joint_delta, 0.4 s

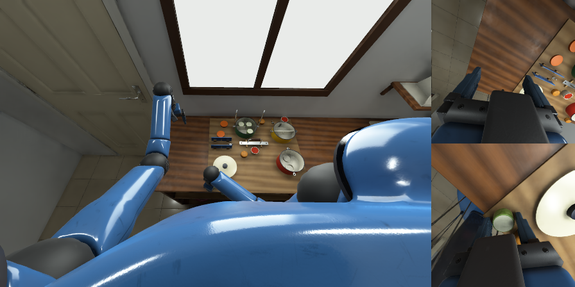R joints -38 -13 104 0 -91 -6, 295 -50 31, 0 0 -100, 70 -72 0, 54. L joints -14 40 70 0 -110 14, 634 74 246, 0 0 -100, 0 -100 0, 94. Torso joints 785. Base. Camera 94 -17 893, 48 -13 -87, -25 -97 0

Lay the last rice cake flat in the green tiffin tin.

R501500499500500500485 B500500500
